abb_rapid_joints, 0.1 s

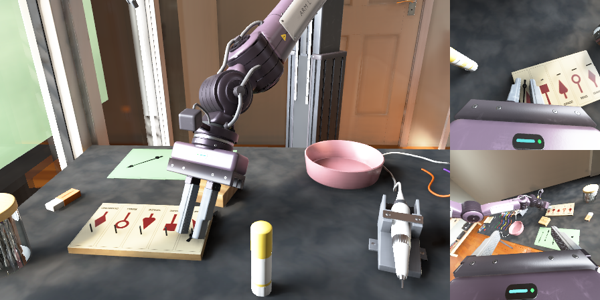R joints 35 34 -45 101 -59 10 -116, 442 58 360, -5 92 -40, 90 -13 -42, 110. L joints 20 22 -1 40 -5 -30 -146, 581 495 28, 48 29 -83, 52 -86 0, 18. Torso joints 900. Camera 738 898 341, -44 -80 -40, -87 49 -4
T_ROB_R: MoveAbsJ [34.9,34.1,-44.8,100.5,-59.1,10.2,-116.3], vmax, fine, tool0;
T_ROB_R: g_MoveTo 110.0;
T_ROB_L: MoveAbsJ [19.8,22.0,-1.2,40.0,-5.3,-29.7,-145.8], vmax, fine, tool0;
T_ROB_L: g_MoveTo 18.2;
Set_torso [900.2];

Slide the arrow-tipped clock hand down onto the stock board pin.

T_ROB_R: MoveAbsJ [34.9,34.1,-44.7,100.6,-59.1,10.2,-116.3], vmax, fine, tool0;
T_ROB_L: MoveAbsJ [17.7,22.4,-0.6,44.6,-5.9,-32.4,-144.9], vmax, fine, tool0;
